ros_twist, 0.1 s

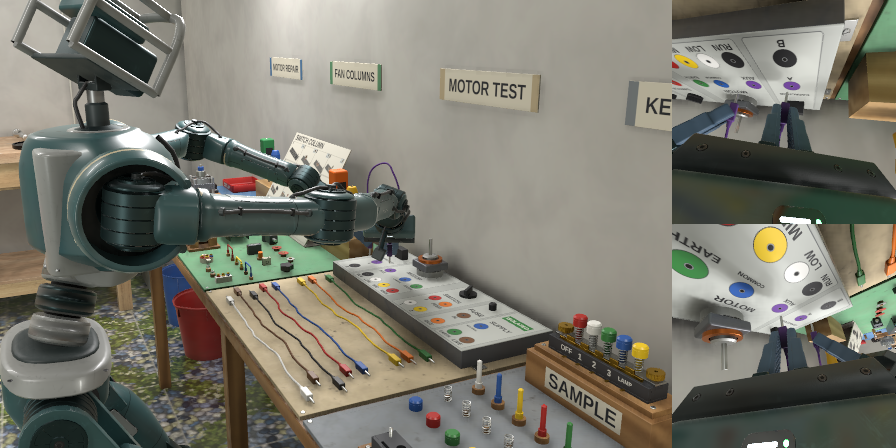R 647 116 99, 34 62 -70, -87 49 1, 11. L 634 214 97, 66 -24 -71, 35 94 1, 11. Base. Camera -63 -1224 572, 38 89 -26, 92 -40 -1

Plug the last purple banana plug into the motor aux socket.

right_twist: {linear: {x: 0.034, y: 0.039, z: -0.026}, angular: {x: 0.00, y: 0.00, z: 0.00}}
right_gripper: {position: 0.000}
left_twist: {linear: {x: 0.048, y: -0.015, z: -0.021}, angular: {x: 0.00, y: 0.00, z: 0.00}}
left_gripper: {position: 0.000}
cmd_vel: {linear: {x: 0.000, y: 0.000}, angular: {z: 0.00}}
